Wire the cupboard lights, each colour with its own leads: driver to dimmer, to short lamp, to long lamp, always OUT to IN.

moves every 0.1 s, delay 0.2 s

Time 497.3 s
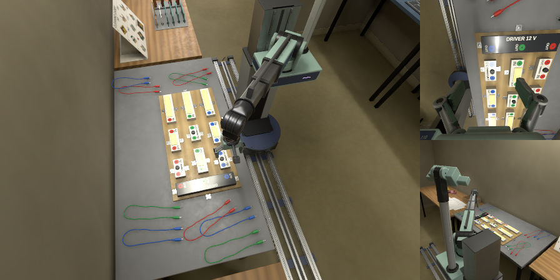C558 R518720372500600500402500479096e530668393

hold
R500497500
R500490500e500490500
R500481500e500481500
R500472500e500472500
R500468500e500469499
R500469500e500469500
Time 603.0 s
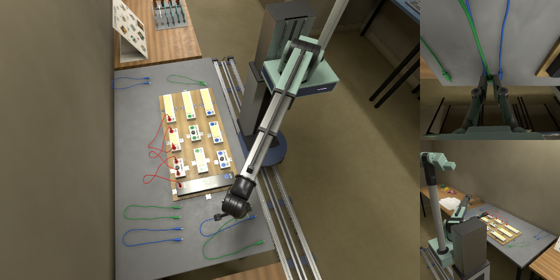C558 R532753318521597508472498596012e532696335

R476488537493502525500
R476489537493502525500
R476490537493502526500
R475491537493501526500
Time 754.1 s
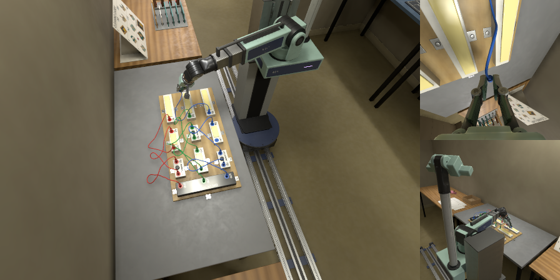C558 R459738484458587527409459490012e505688481

R540483458481518504500
R541484457481518504500
R541484457481518505500
R541485457481518505500
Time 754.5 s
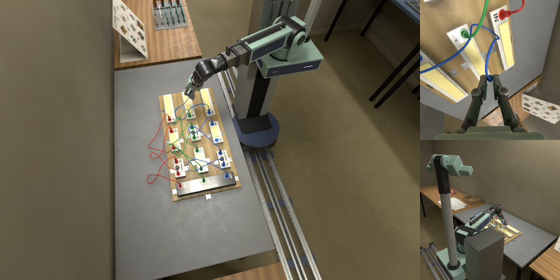C558 R472733471457589518412455516012e517683475

R541487457481518505500
R542488457481518505500
R542489457481518505500
R542490457481518505500
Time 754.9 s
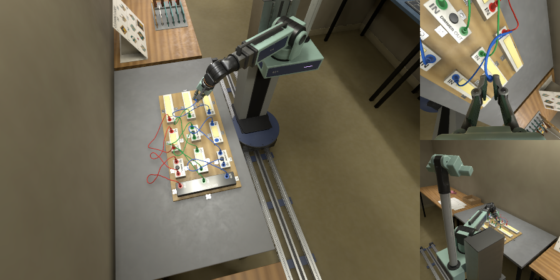C558 R484728457454589508421455542012e529679469

R542493457481518505500
R543495456481518505500
R543497456481518505500
R543500456481518505500
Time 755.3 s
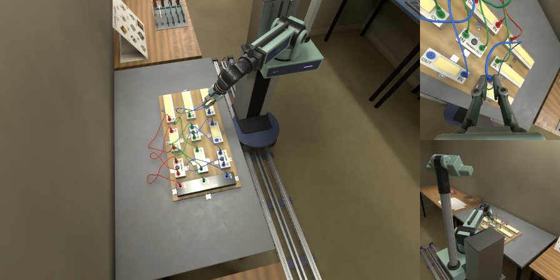C558 R497726443450586500434461565012e542678462

R542506456481518505500
R542512457480518504500
R540520460480518505500
R536529464480518505500
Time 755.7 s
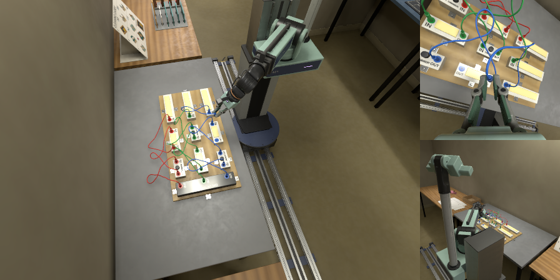C558 R510727429444583494451473583012e555681454

R530540471481518505500
R523547478481517504500
R515546486484515503500
R507539492487512503500
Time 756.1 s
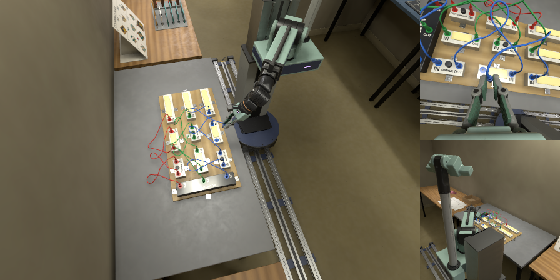C558 R520737419437577489469489594012e566692448

R492529494
R479520494495504501500
R468512492
R465506492
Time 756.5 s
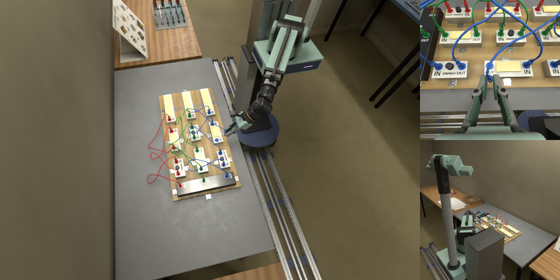C558 R520748417434574487479499598012e567702447

R473502494500500500500
hold
hold
R498500500
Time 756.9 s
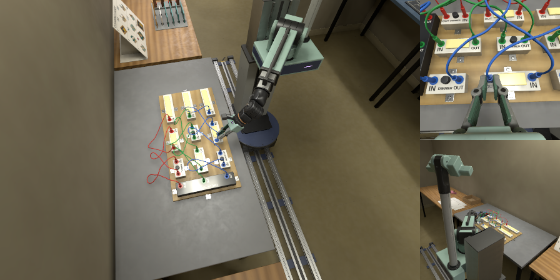C558 R511750415434574487480500598012e559703444

hold
hold
hold
R500503500
R500505499
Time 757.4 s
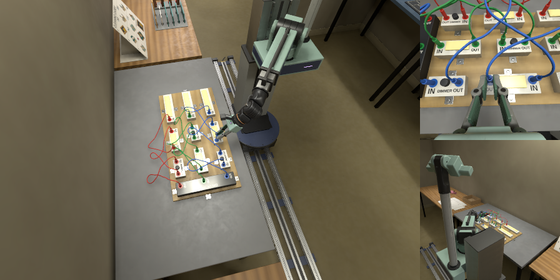C558 R510750415434574487480500598012e559703444

R500507499
R500507499
R500507500
R500506500
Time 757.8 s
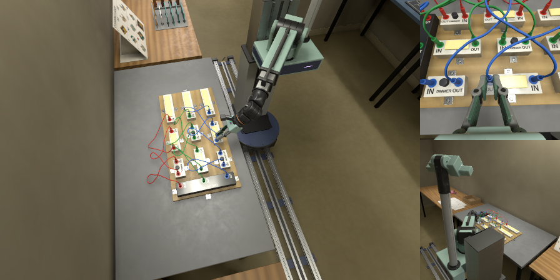C558 R510751414434574487480500598012e559705444

hold
hold
hold
hold
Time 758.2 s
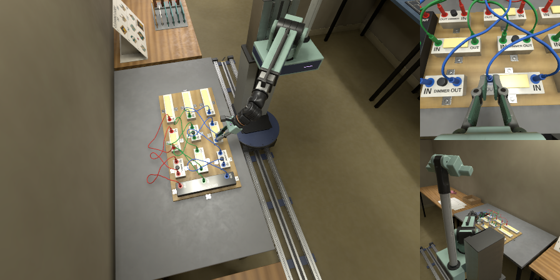C558 R510753414434574487480500598012e559706444

R500504500
R500508500
R500511500
R499512500
R499512500
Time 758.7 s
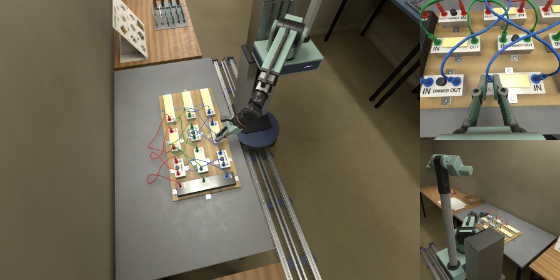C558 R510754415433573486480500598012e559707444

R499514500
R499514499
R499513499
hold
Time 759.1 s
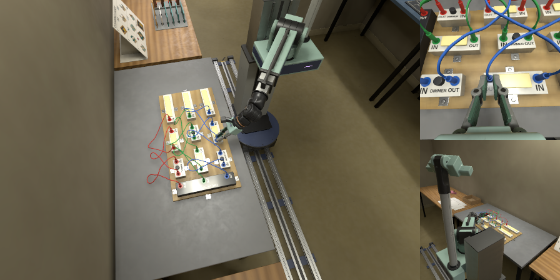C558 R510755415432572486479500598012e559709444

hold
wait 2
R500505499
R500500499
hold
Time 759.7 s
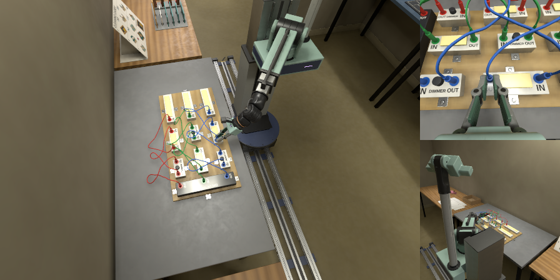C558 R510756415432572486480500598012e560709444

R500499500
hold
hold
R500499500500500500510
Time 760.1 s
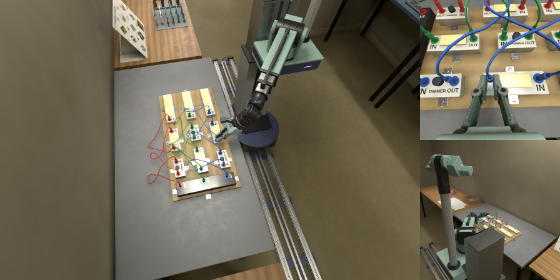C558 R510756415433573487480500598012e559708444

R500500500500500500508
hold
R500500501
R501499501
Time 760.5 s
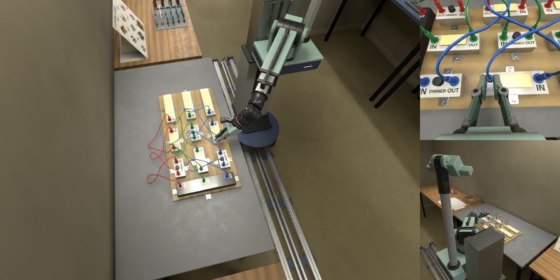C558 R510756414434574486480500598020e559708444

R506492502
R511485503
R515476504
R516468504
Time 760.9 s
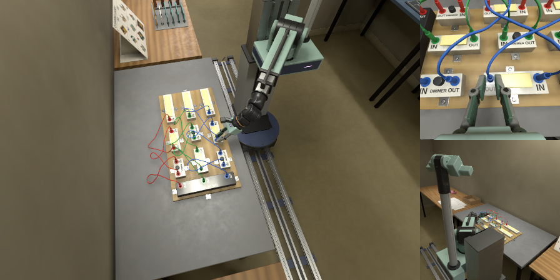C558 R511755415434574487480500598020e560707444

R514454507
R512441509500500500540
R509431511500500500540
R507429512500500500540
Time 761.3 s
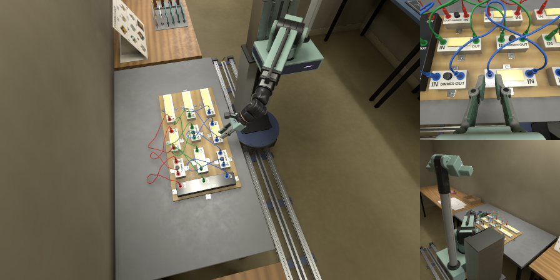C558 R516744416434574487480500598020e564696447

R504437511500500500540
R501450510500500500540
R500468507500500500522
hold
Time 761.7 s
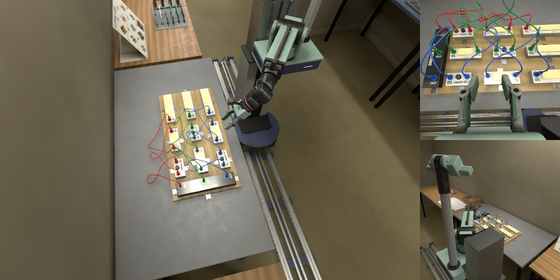C558 R518723420434574487480500598066e566680450

hold
R499498500
hold
hold
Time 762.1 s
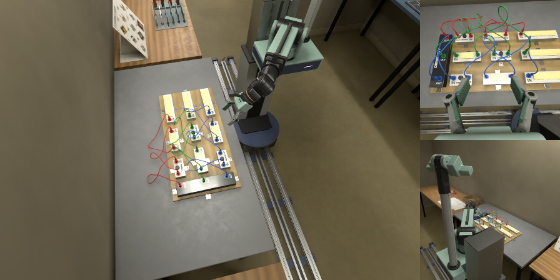C558 R518717421434574487480500598081e566677451

hold
hold
hold
hold
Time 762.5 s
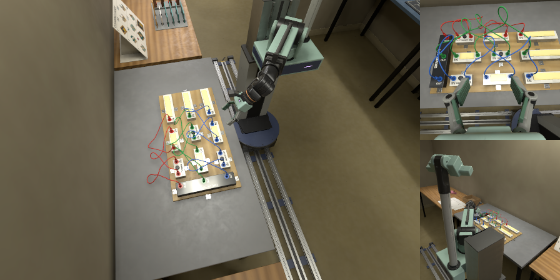C558 R518717421434574487480500598081e566677451

hold
hold
hold
hold
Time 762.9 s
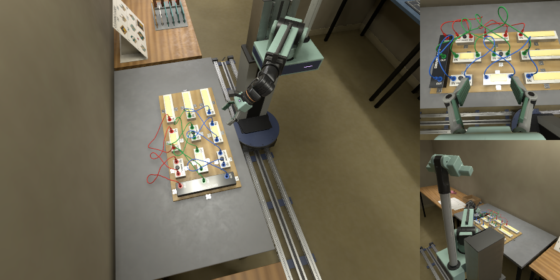C558 R518717421434574487480500598081e566677451

done
